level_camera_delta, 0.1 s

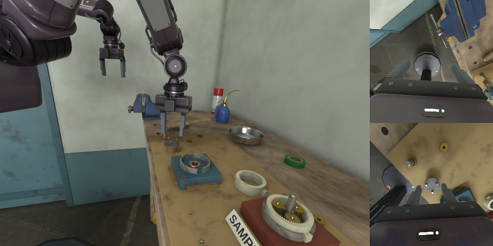R -29 205 527, 0 100 -1, 97 0 -25, 52. L -363 51 879, 0 100 0, 94 0 -33, 110. Base. Camera 291, 2 31 95, 100 -6 0

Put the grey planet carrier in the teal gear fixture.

R500501500 L500500500500500500500 B500500500
